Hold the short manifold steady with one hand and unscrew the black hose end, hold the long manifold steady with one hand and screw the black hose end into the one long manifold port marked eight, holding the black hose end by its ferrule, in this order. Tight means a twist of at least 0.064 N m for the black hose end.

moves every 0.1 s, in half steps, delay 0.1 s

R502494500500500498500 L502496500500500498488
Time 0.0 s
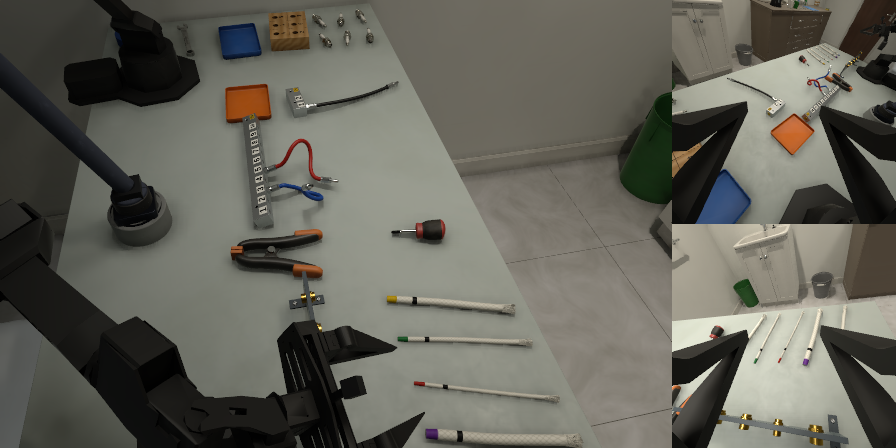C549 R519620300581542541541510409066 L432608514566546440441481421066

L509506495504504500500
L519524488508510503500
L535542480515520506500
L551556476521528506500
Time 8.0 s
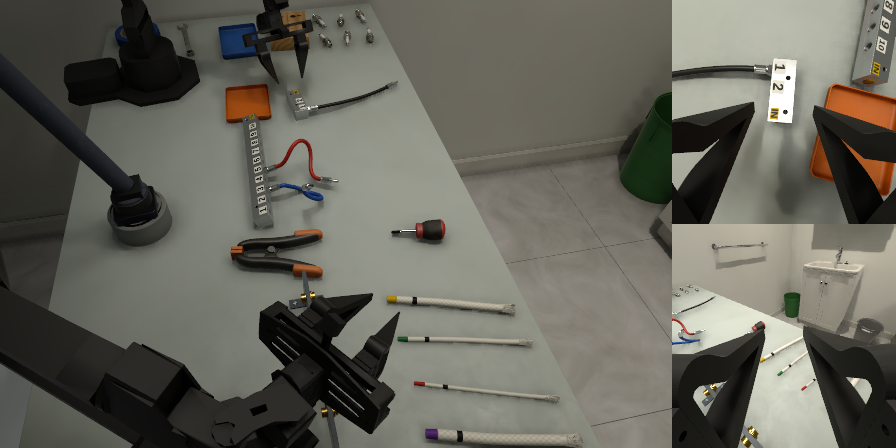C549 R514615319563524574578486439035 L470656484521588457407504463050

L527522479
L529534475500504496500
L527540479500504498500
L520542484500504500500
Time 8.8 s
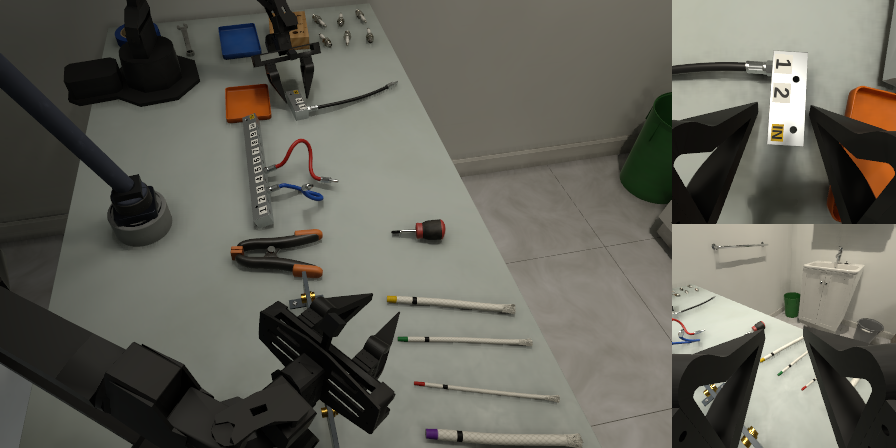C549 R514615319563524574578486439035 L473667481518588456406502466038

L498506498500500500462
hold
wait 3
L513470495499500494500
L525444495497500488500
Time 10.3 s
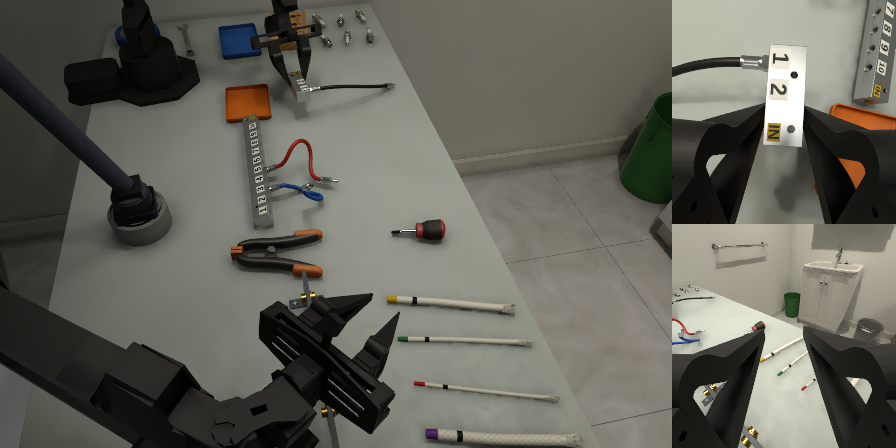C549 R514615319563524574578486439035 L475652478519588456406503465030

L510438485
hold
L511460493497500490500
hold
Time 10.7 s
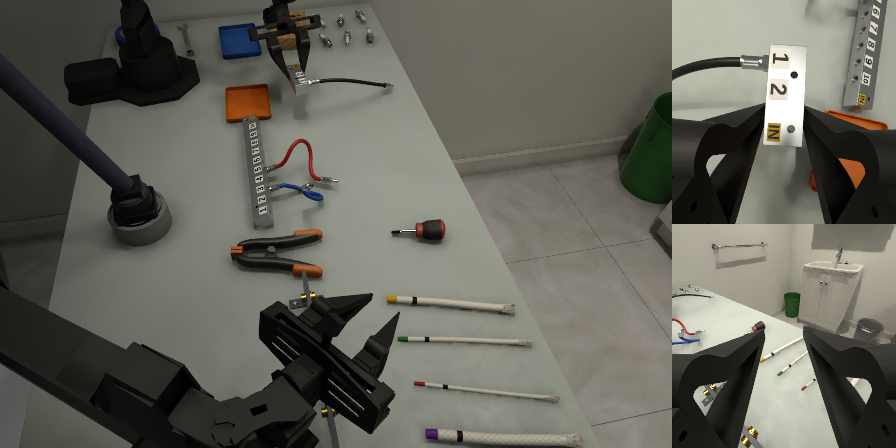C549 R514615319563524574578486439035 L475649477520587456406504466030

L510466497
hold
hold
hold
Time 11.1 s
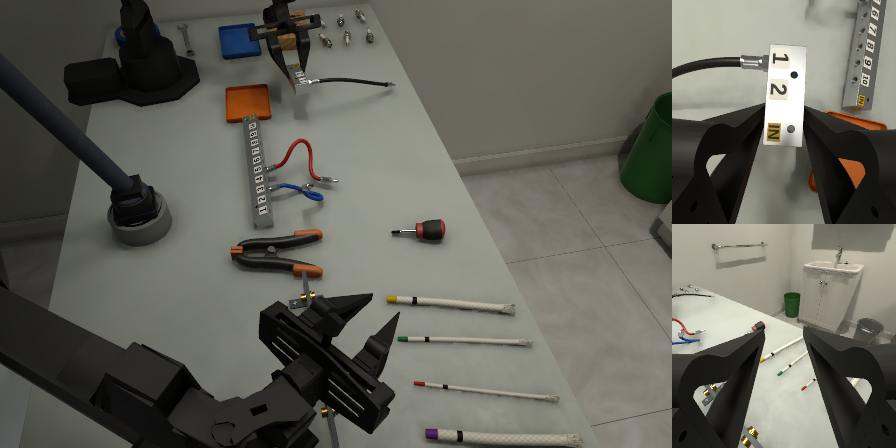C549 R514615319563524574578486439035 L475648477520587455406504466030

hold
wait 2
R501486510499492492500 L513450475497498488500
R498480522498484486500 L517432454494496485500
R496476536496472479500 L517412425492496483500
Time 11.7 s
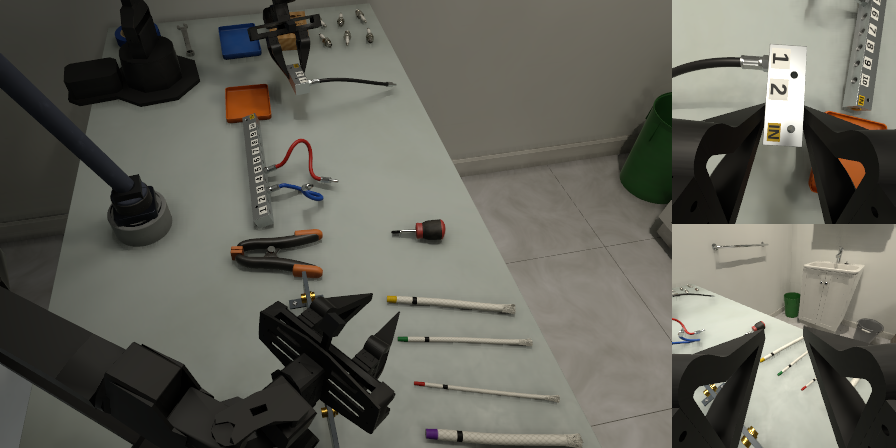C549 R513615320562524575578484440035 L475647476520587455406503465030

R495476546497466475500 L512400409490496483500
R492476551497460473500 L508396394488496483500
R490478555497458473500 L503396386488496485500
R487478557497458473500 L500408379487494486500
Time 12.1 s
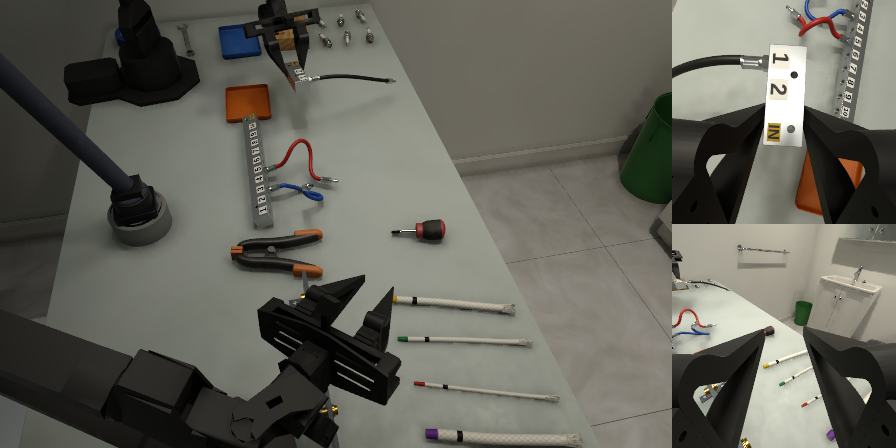C549 R511612326550519585585471456035 L476638463524585453408504461030

R487480559497458473500 L498418373487494488500
R487480559495458473500 L499422369485496488500
R487480557495458473500 L499422365483496486500
R486484555493458475500 L498426363483496488500
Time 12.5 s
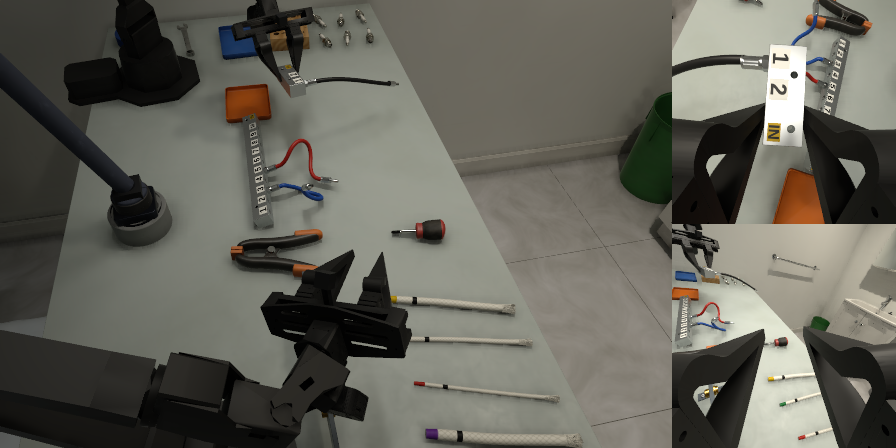C549 R509610335532516594588457478035 L475629444528581449410504457030

R484486555493456475500 L496434361485496488500
R484486555493456473500 L494434358485496490500
R482486556493454473500 L494434356485496490500
R482484556495456473500 L492432356483496490500
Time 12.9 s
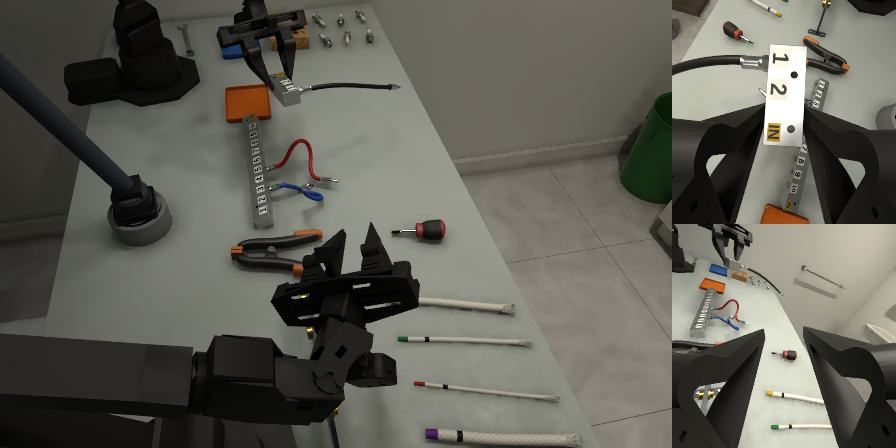C549 R506609343512518598583445500035 L474621424532577445412503453030

R482482556495456473500 L490434358483496490500
R482482554495456473500 L488440372485498490500
R484484555495456471500 L488446394487498492500
R484484555495456471500 L490452432
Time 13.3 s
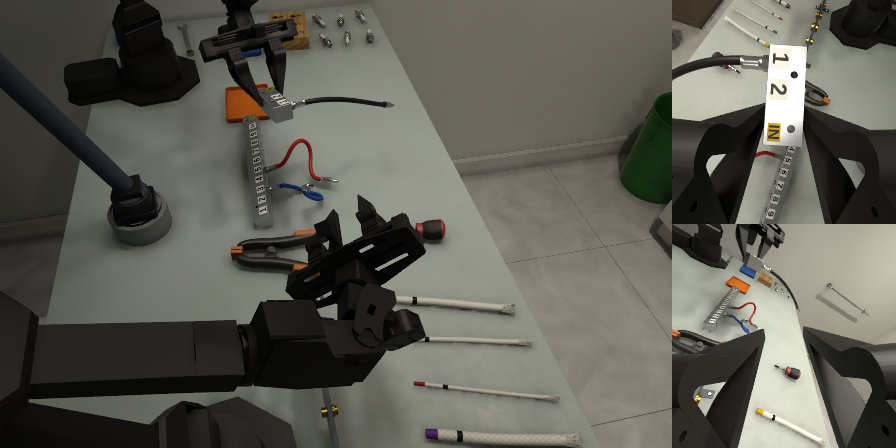C549 R503608351492521597572434521035 L472615404535573441413502451030

R484484555495456471500 L494456465491500493500
R483484556495456473500
R483486556495456473500
R483486556495456473500
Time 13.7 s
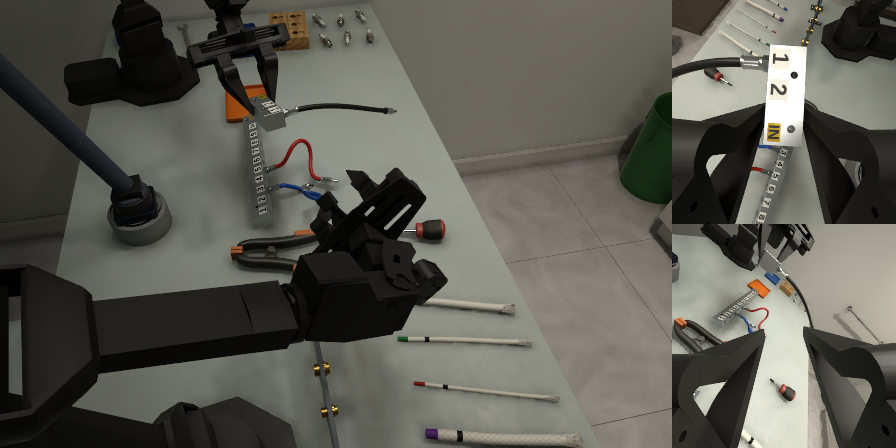C549 R501606359473527592555426538035 L471612398536571440413502450030

R482484554495454471500
R482484554495454471500
R482486552495456471500
R482486552495456471500
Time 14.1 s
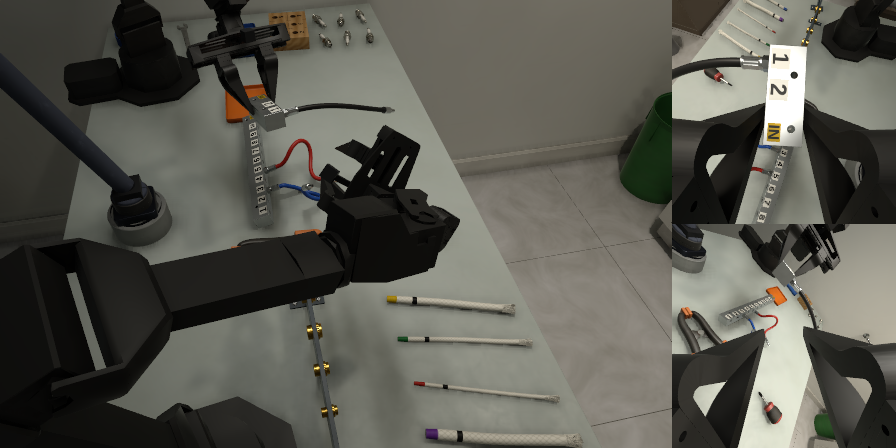C549 R498605368455537581530421553035 L471612398536571440413502450030

R482484550495456471500
R482482552495456471500
R482482552495456471500
R482484552495456471500
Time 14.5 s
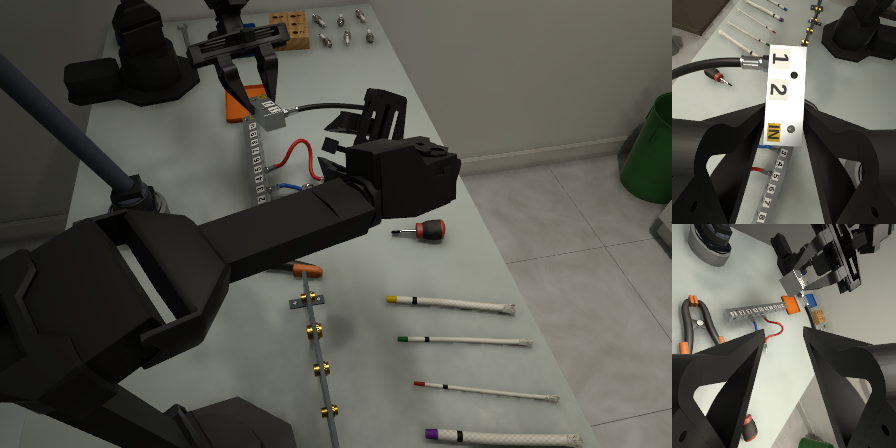C549 R495604375445546570509420560035 L471612398536571440413502450030

R482484550495454471500
R482486552495454471500
R482488554497456472500
R478494550497462475500
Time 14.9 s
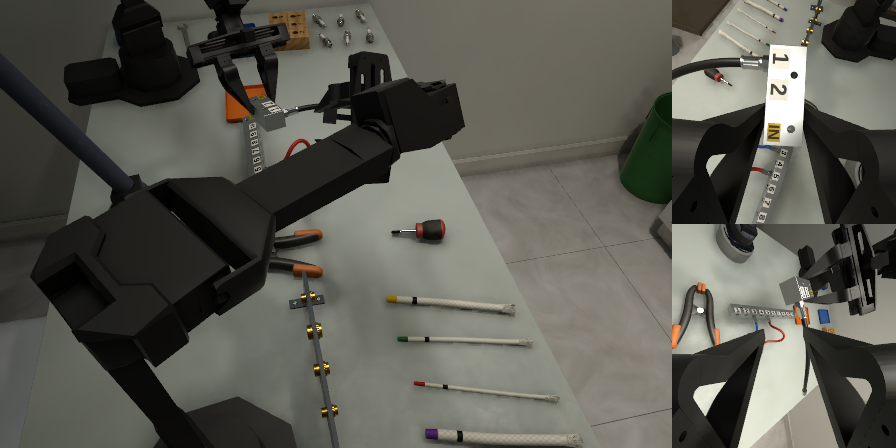C549 R493603383438557554483423562035 L471612398536571440413502450030

R477498544498470480500
R482498530
hold
hold
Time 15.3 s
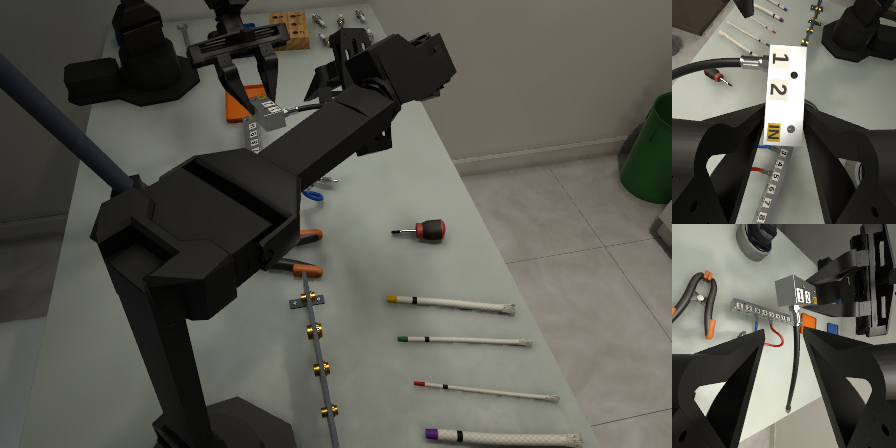C549 R490603389437564543467427560035 L471612398536571440413502450030

hold
R498490504
hold
R496492504
R491500507
R485510512502496500500
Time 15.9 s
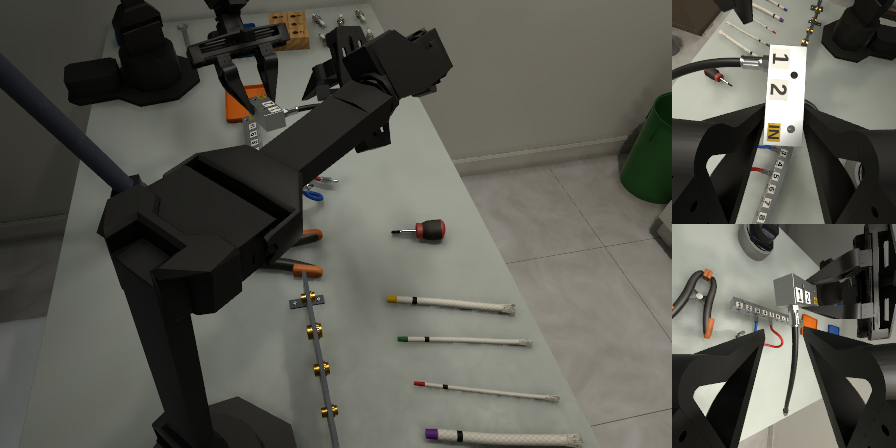C549 R490604389437565542466427560035 L471612398536571440413502450030

R476516517502496500500
R467520522502494500500
R463516526504494498500
R461514526506494499500
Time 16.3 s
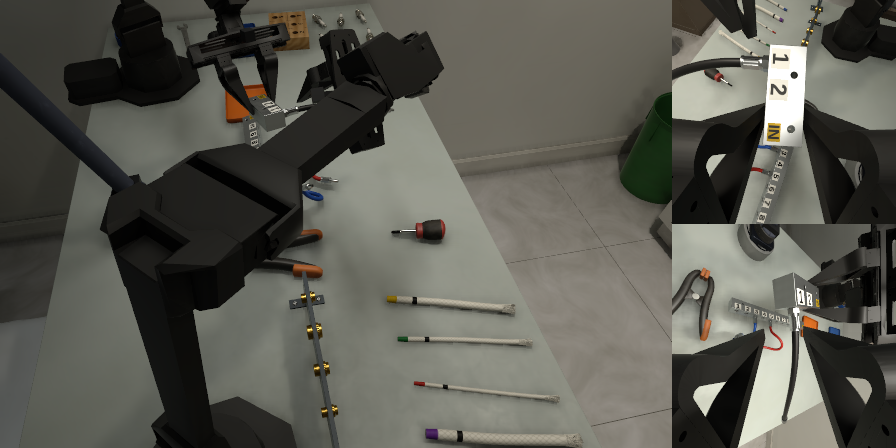C549 R487607392436565541464427559035 L471612398536571440413502450030

R463512524506494499500
R467508520506494501500
R476504513504496500500
hold
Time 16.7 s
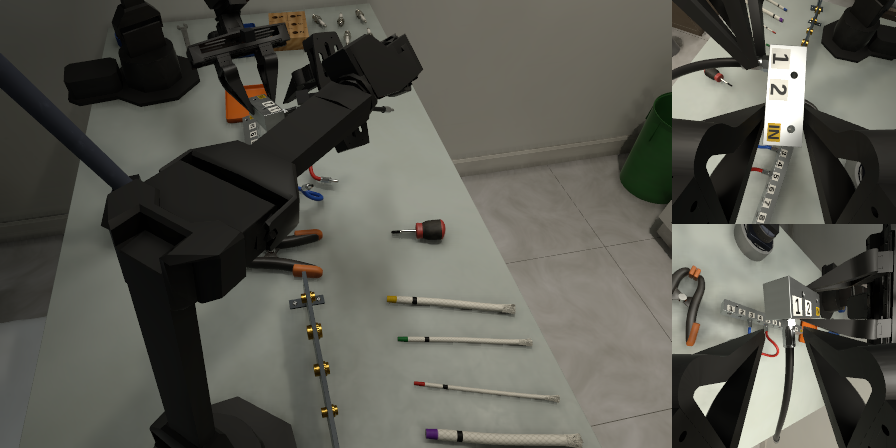C549 R482609395435564541462427556035 L471612398536571440413502450030

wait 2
R496496504
hold
R498494504
R501490506504500498500
R507484509508500499465
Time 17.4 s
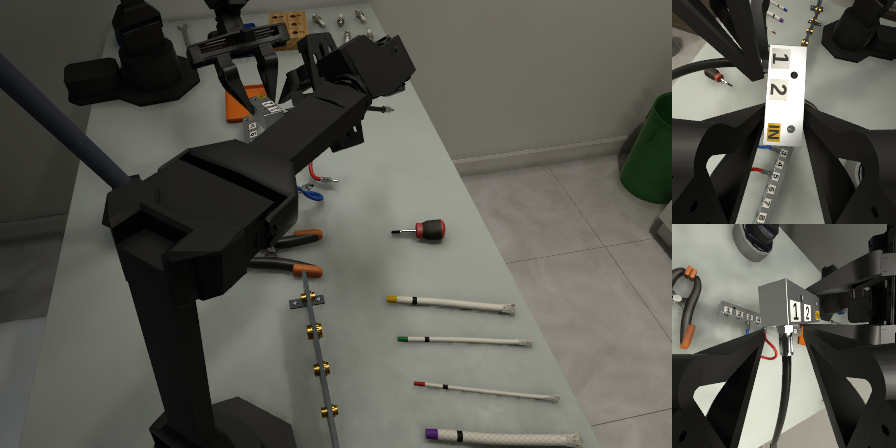C549 R481610395435564540462427556035 L471612398536571440413502450030

R507482509
hold
R505484507506500499500
hold
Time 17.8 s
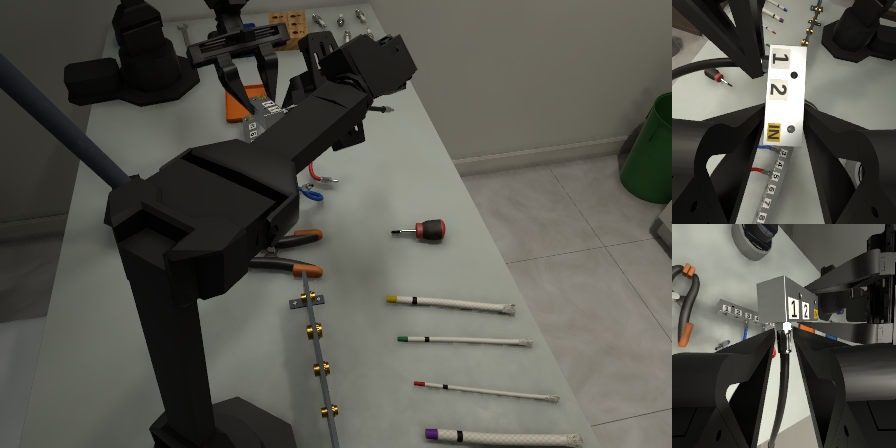C549 R481609396435564541462426555012 L471612398536571440413502450030

hold
R504484504506500499500
R502476500516500504500
R500468498529500509500
R498466498544502519500
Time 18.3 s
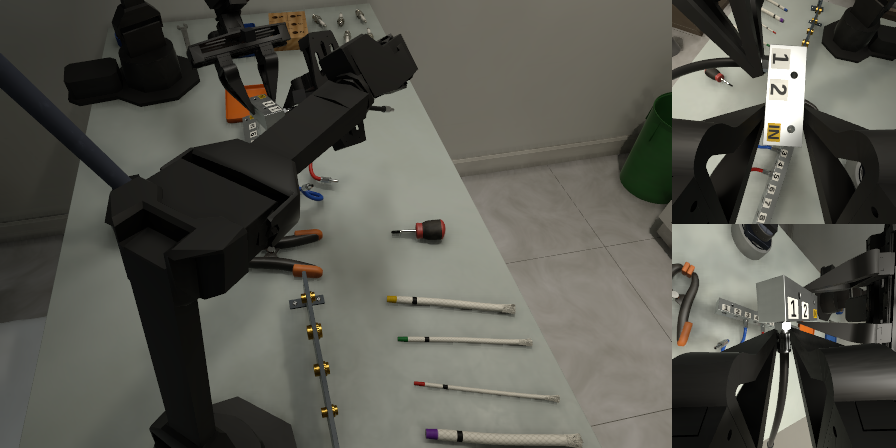C549 R481609396434563542462424553011 L471612398536571440413502450030

R498466498554502524500
R498474498559502531500
R500484500558500535500
R504486500560500537500
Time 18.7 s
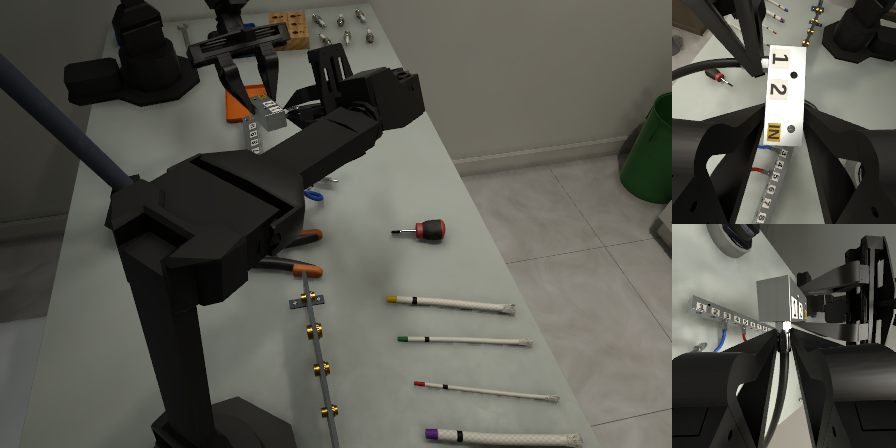C549 R481608396426540555474409532010 L471612398536571440413502450030

R506486501560502539500
R508486501560502539500
R508488501558502539500
R506488501558502539500
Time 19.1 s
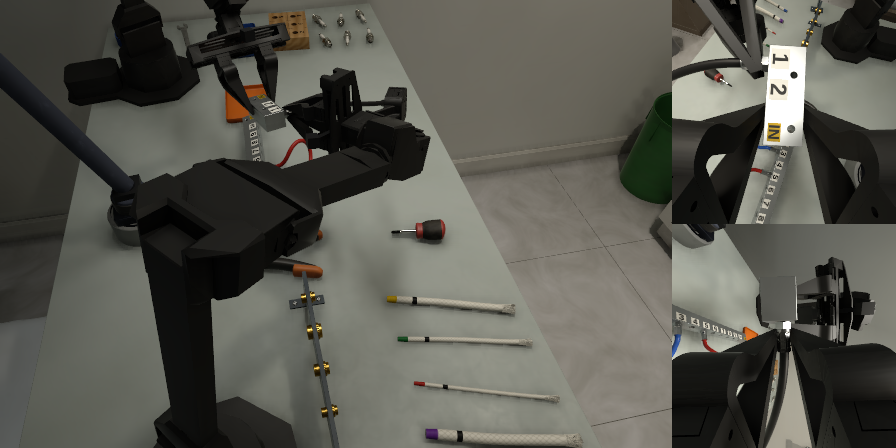C549 R481607397421506562493400500010 L471612398536571440413502450030

R504488498558502539500
R504484498560500537500
R504482500558500535500
R504482500553500530500
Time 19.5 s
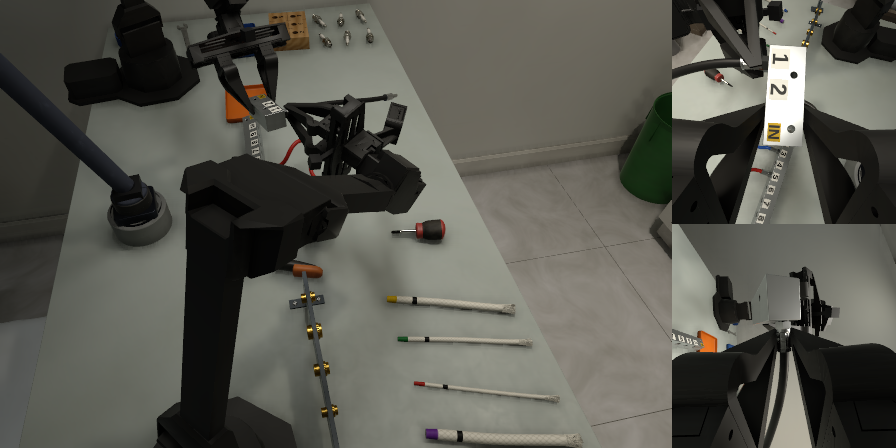C549 R482606397424468557513407465010 L471612398536571440413502450030

R504484500541500525500
R502486500528500515500
hold
hold
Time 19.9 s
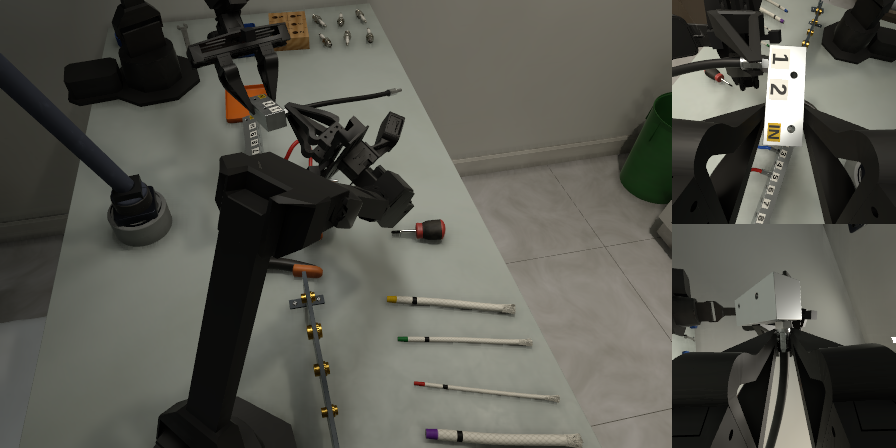C549 R482605396428452551522416451010 L471612398536571440414502450030

hold
hold
R500488502504498500525
hold
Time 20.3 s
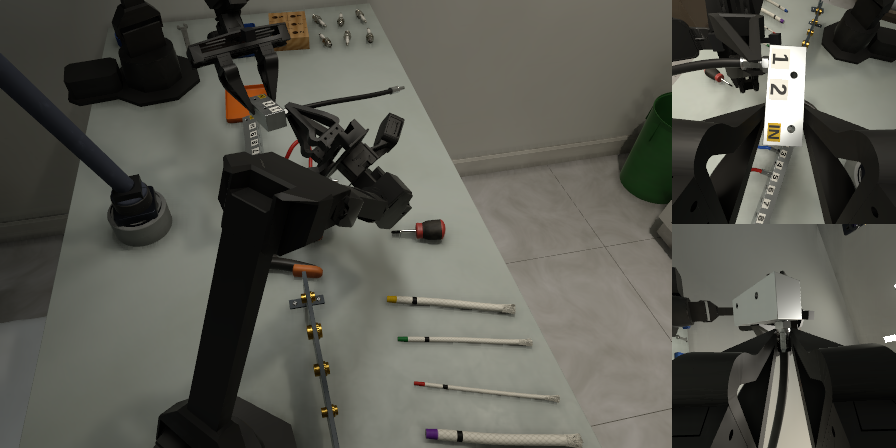C549 R482605396429451550523416450010 L471612398536571440414502450030

hold
hold
hold
hold
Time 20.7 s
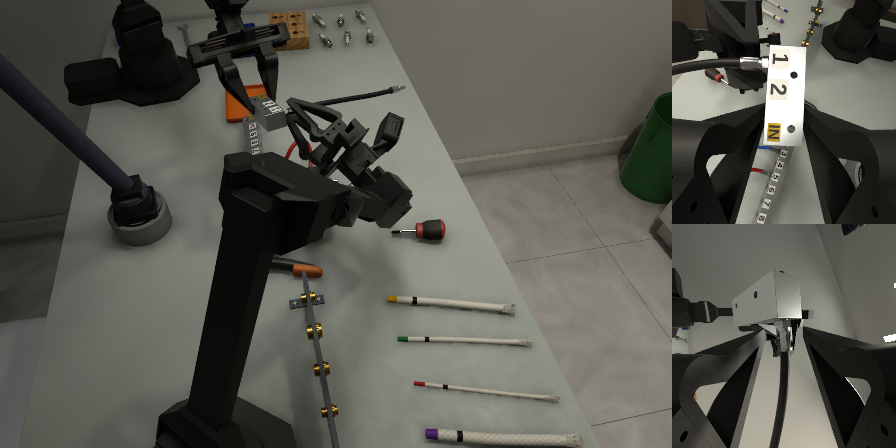C549 R482605397429450550523417450035 L471612398536571440413502450030

R500488500
R498484498489502489500
R498478496472502477500
R498472496450504460500
R497460494437504449500
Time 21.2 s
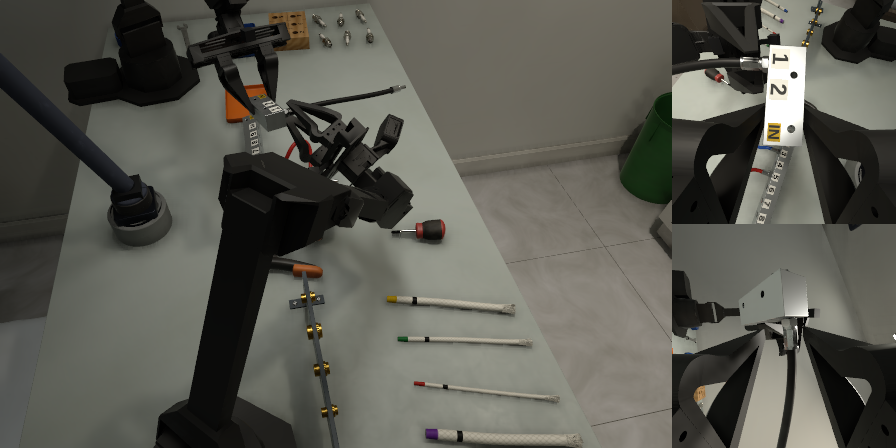C549 R482607397426460554520410460035 L471612398536571440413502450030

R493464495426504441500
R491472495421504437500
R493474495421504435500
R494476495421504435500
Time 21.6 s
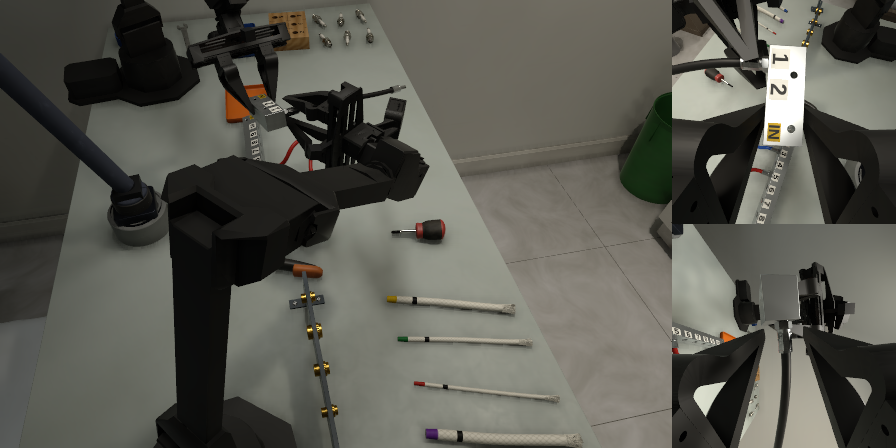C549 R481607397421508561494400505035 L471612398536571440413502450030

R496486496417500436500
R497498494414498440500
R499500492412498438500
R501500490412498438500
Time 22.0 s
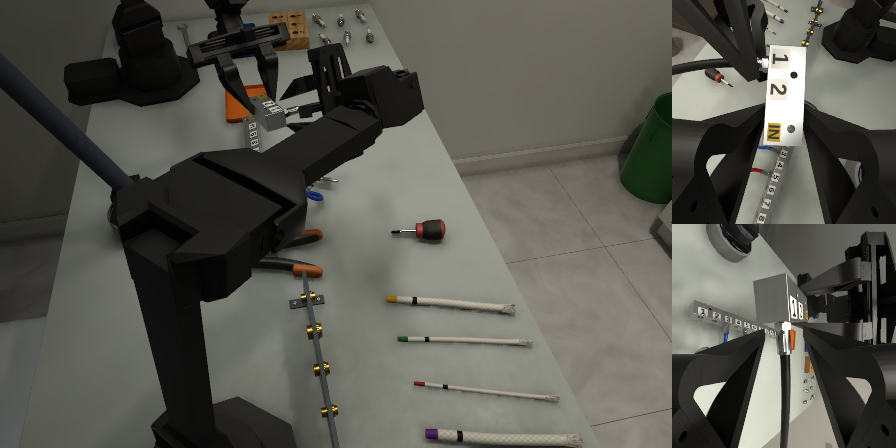C549 R481609396431559543466422552035 L471612398536571440413502450030

R503502492411498437500
R505496493414498440500
R503494492425498447500
R503492492440498457500
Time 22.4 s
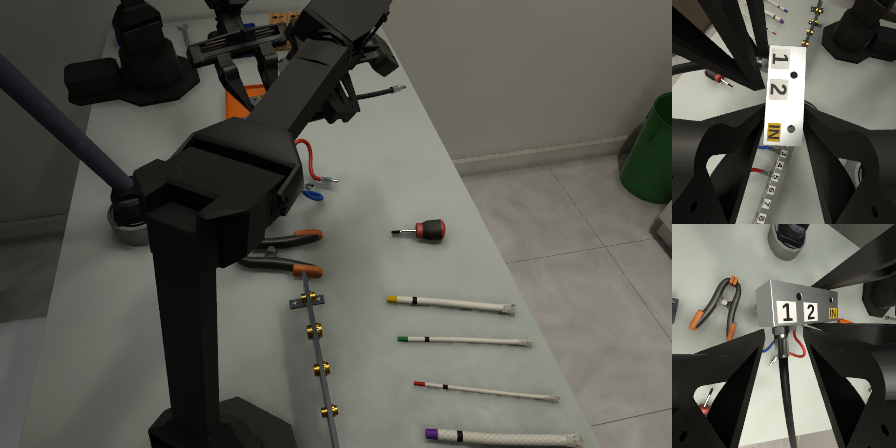C549 R481610395456589505448470580035 L471612398536571440413502450030

R501492494461498471500
hold
hold
hold
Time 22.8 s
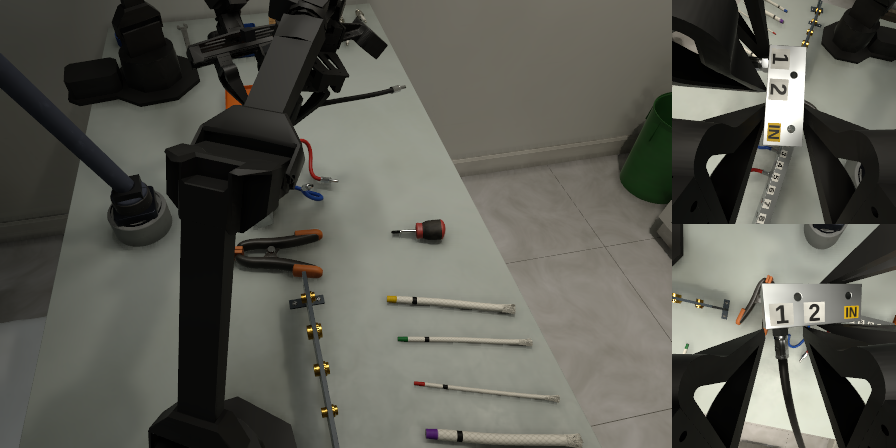C549 R482610394470594483444497583035 L471612398536571440413502450030

R506488501502498498500
R510488499502496500465
R510488499
hold
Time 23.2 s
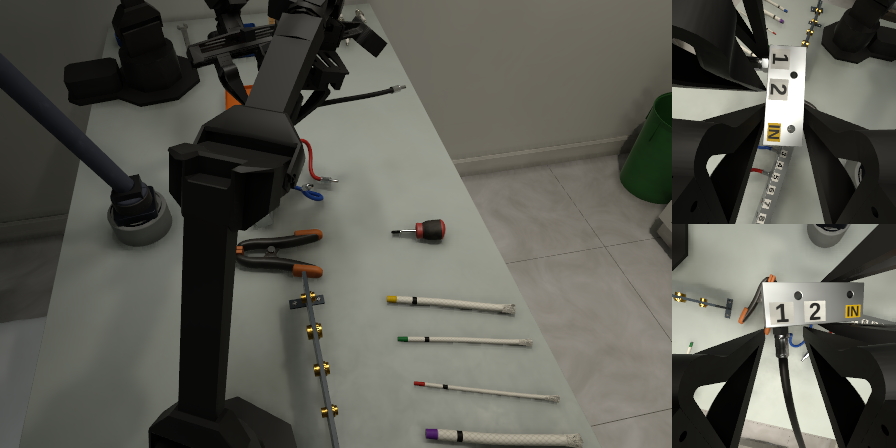C549 R482610394470594482443497582030 L471612398536571440413502450030

hold
hold
hold
R502486500508500501500
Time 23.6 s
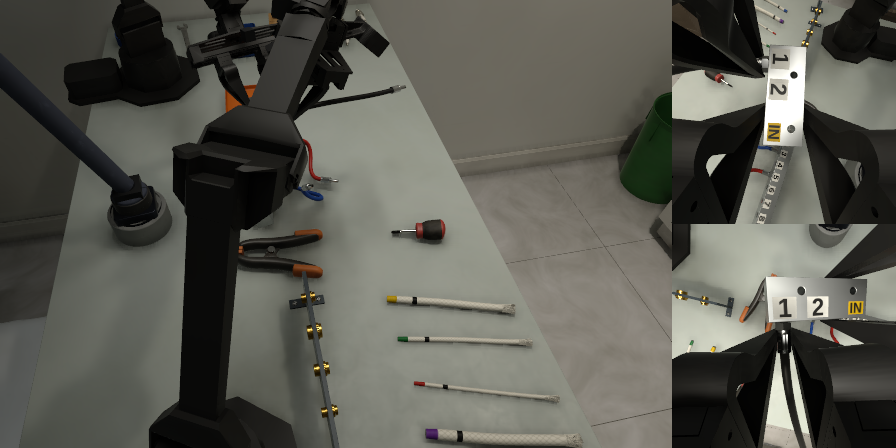C549 R483610394470594482443497582010 L471612398536571440413502450030

R498476498525500509500
R492464497546500521500
R490458501569502534500
R490456503586502544500
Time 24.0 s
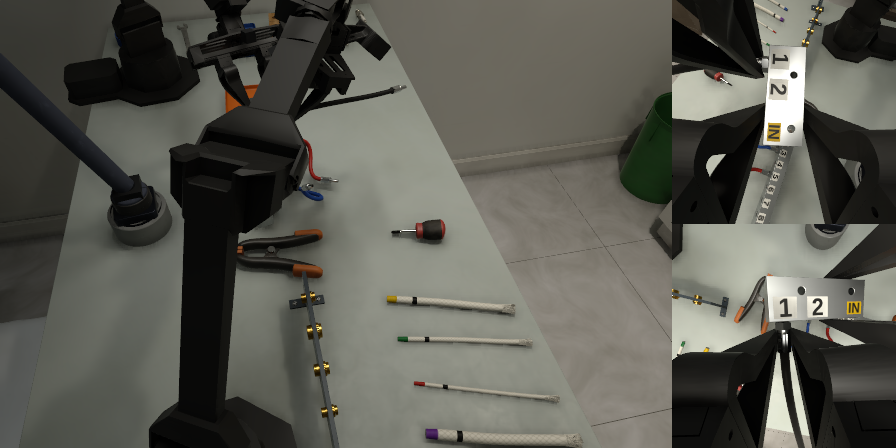C549 R483611394463593491443485581010 L471612398536571440413502450030

R489456505597502551500
R489454505601502554500
R492452503602504556500
R494454501600506556500
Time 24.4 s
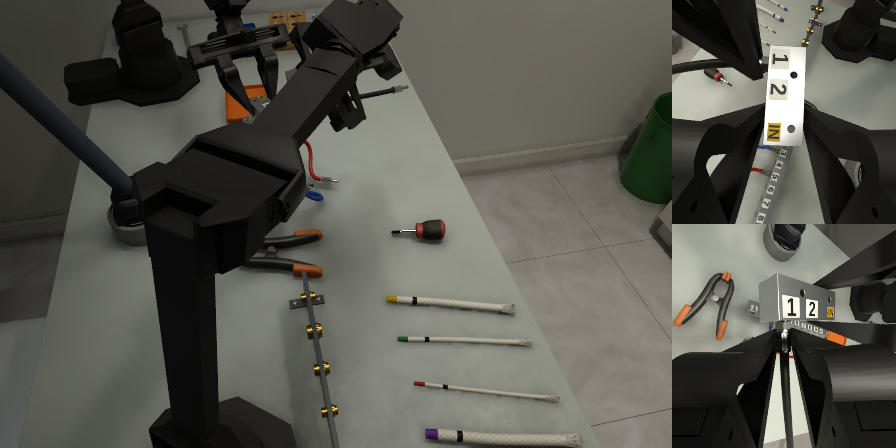C549 R482610396438573530455436562010 L471612398536571440413502450030

R498464502598506559500
R502474502594506561500
R506476501593506563500
R508478501593506563500
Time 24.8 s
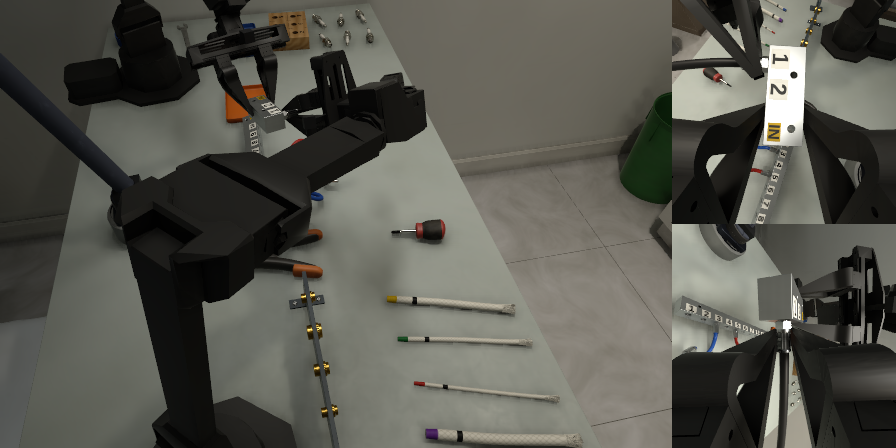C549 R481608396422527557481404519010 L471612397536571439413502451030

R506478501593504563500
R504480498590504561500
R504480498578502553500
R504482500564502541500
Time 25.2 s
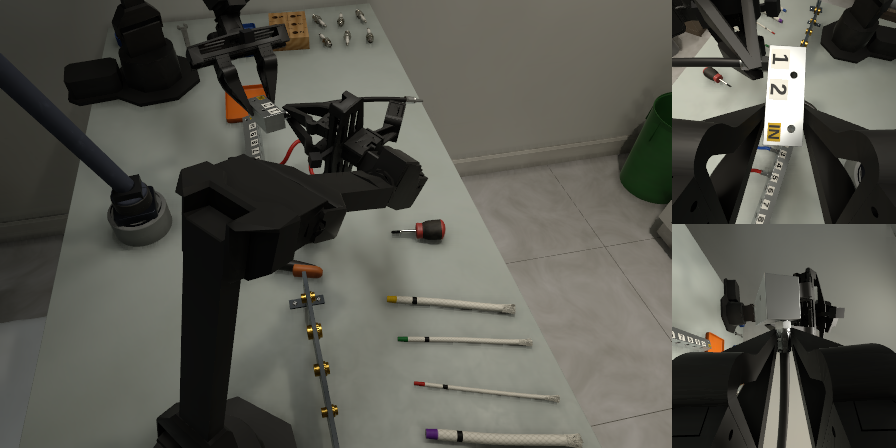C549 R481606396423472557512405469010 L471612397536571439413502450030

R504484500543500527500
R502486500524500515525
hold
R500488500508500501500
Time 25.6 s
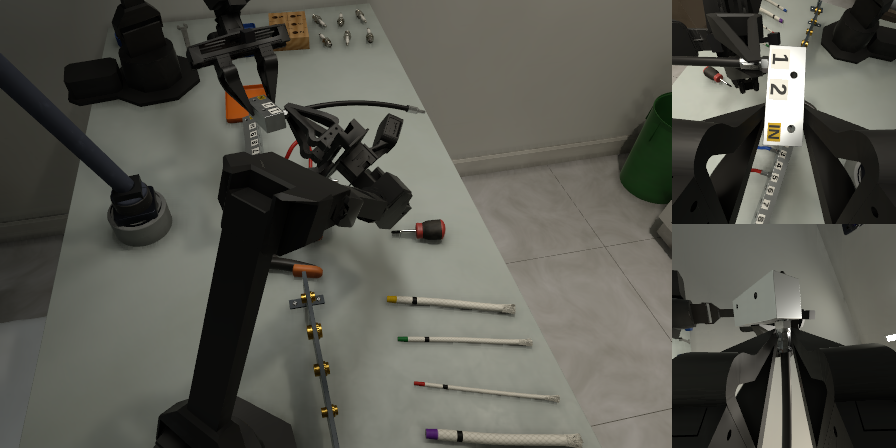C549 R482605396429449549525417451020 L471612397536571440413502450030

hold
hold
hold
R500488500502500498500
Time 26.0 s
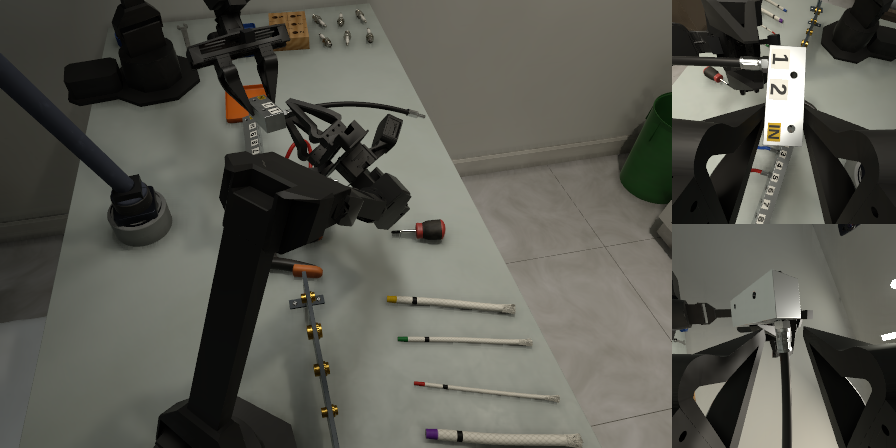C549 R482605396429449549525417450035 L471612397536571440413502450030

R498482498487500488500
R496476496471502475500
R497468494450502458500
R497460494438504445500
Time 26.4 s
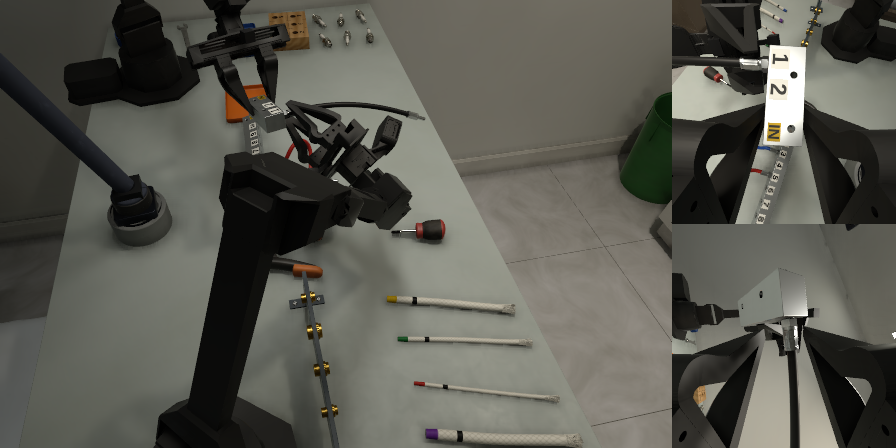C549 R482607397426459554521411461035 L471612397536571440413502450030

R494466495426504439500
R494472497421504435500
R496474496421502435500
R499476494419502432500
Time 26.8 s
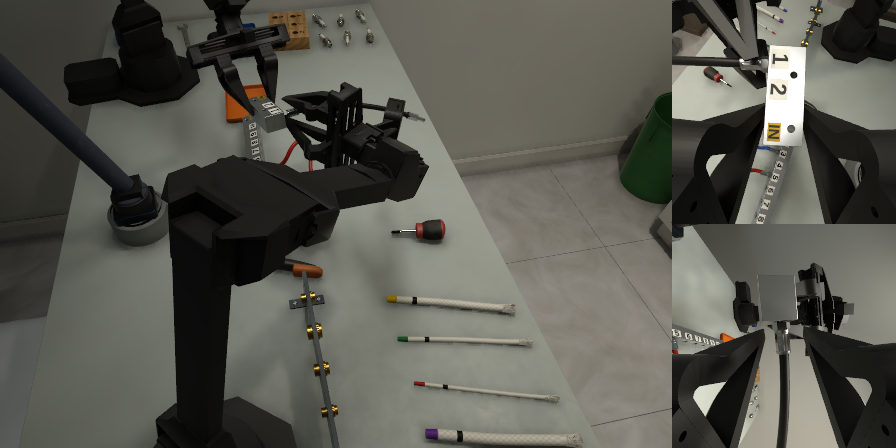C549 R481607397421508560494400505035 L471612397536571440413502450030

R501488494417500434500
R501498494415498436500
R503498494415496436500
R503496492412496438500
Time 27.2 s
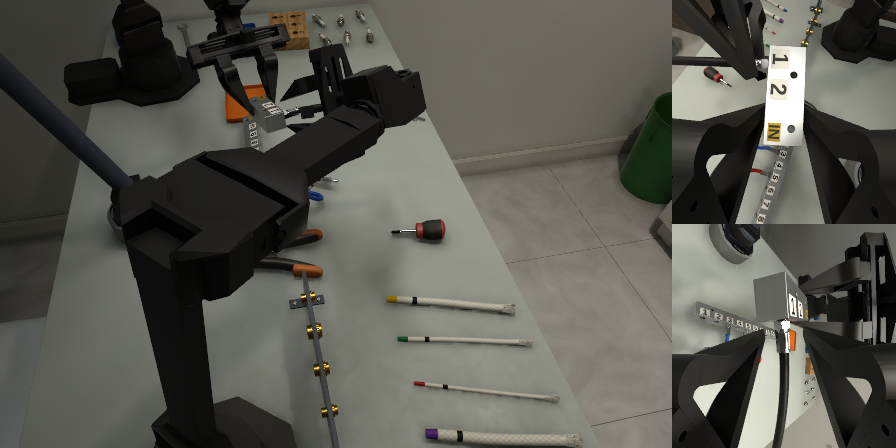C549 R481609396434564538462427556035 L471612397536571440413502450030

R507498493412498438500
R507496493414498438500
R507492495428498445500
R503490494443498455500
